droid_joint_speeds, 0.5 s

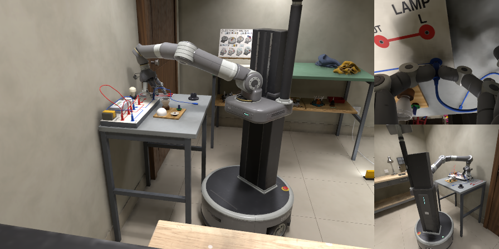R joints 19 63 -72 75 14 116 27, 399 -481 850, -12 22 -97, -89 -45 0, 4, tips 0 -14 158, 30 95 176, 0 12 161, -30 95 176. Torso joints 608. Base. Camera 1254 1045 1396, -54 -74 -39, -80 59 -1

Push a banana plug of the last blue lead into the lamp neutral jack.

[0.01, 0.00, 0.00, -0.02, -0.01, 0.02, 0.00, 0.95, 0.000, -0.046, 0.027, 0.000, 0.000, 0.000, 0.000, 0.067, 0.046, 0.000, 0.000, 0.000, 0.000, 0.000, 0.000, 0.000]
